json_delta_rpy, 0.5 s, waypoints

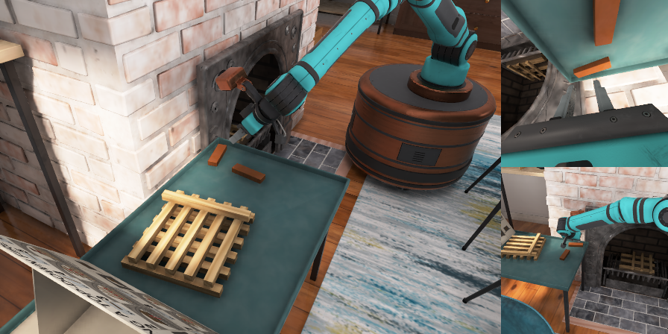R 134 -1066 541, -56 -30 -77, 52 -86 -4, 34. Base. Camera 919 -1490 1100, -68 41 -60, 49 87 3

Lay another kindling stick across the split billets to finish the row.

{"arm": {"position": {"x": 26.5, "y": -36.1, "z": 12.7}, "rotation": {"roll": -0.8, "pitch": -2.5, "yaw": 0.1}}, "base": {"forward": 0.0, "left": 0.3, "turn_left": 0.0}}
